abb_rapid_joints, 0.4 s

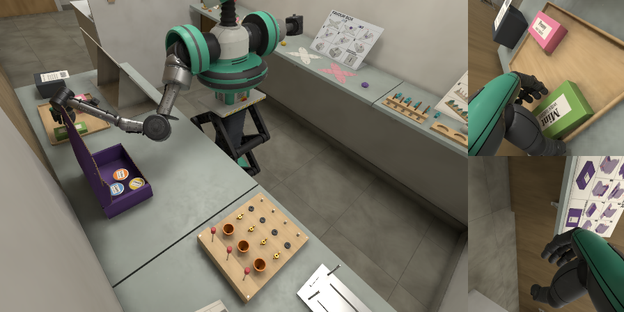R joints 16 89 -30 134 94 -21 -96, 437 -189 908, 80 12 -59, -25 95 -16, 44, tips 15 17 124, 21 76 125, 4 76 126, -13 77 121, -28 79 109. L joints -29 37 64 100 69 -74 -53, 266 651 852, 0 24 -97, -99 16 4, 78, tips 15 0 124, 21 -93 125, 4 -93 125, -13 -94 121, -27 -93 108. Torso joints 238. Base. Camera -715 704 1574, 45 -51 -73, -66 -74 11
T_ROB_R: MoveAbsJ [16.2,89.5,-29.8,133.7,93.6,-20.9,-96.3], vmax, fine, tool0;
T_ROB_R: g_MoveTo 44.0;
T_ROB_R: Set_thumb [15.3,17.1,124.3];
T_ROB_R: Set_index [20.8,75.9,125.4];
T_ROB_R: Set_middle [3.6,76.3,125.5];
T_ROB_R: Set_ring [-12.5,76.9,121.4];
T_ROB_R: Set_little [-27.9,78.6,109.5];
T_ROB_L: MoveAbsJ [-28.6,37.0,63.7,100.3,68.9,-74.2,-52.6], vmax, fine, tool0;
T_ROB_L: g_MoveTo 78.5;
T_ROB_L: Set_thumb [15.0,0.2,124.0];
T_ROB_L: Set_index [21.1,-93.3,125.4];
T_ROB_L: Set_middle [3.9,-93.4,125.3];
T_ROB_L: Set_ring [-12.8,-93.8,121.4];
T_ROB_L: Set_little [-27.2,-93.0,107.8];
Set_torso [237.9];
Set_base [0.0,0.0,0.0];

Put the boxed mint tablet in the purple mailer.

T_ROB_R: g_MoveTo 44.4;
T_ROB_R: Set_thumb [15.2,16.4,124.2];
T_ROB_R: Set_index [20.8,75.3,125.3];
T_ROB_R: Set_middle [3.6,76.2,125.1];
T_ROB_R: Set_ring [-12.5,76.9,121.7];
T_ROB_R: Set_little [-27.7,78.5,109.3];
T_ROB_L: MoveAbsJ [-28.5,36.6,63.3,100.1,68.7,-73.6,-53.0], vmax, fine, tool0;
T_ROB_L: g_MoveTo 78.3;
T_ROB_L: Set_thumb [15.1,-0.8,124.0];
T_ROB_L: Set_index [21.1,-93.5,125.4];
T_ROB_L: Set_middle [4.0,-93.7,125.2];
T_ROB_L: Set_ring [-12.7,-94.0,121.4];
T_ROB_L: Set_little [-27.6,-94.7,107.1];
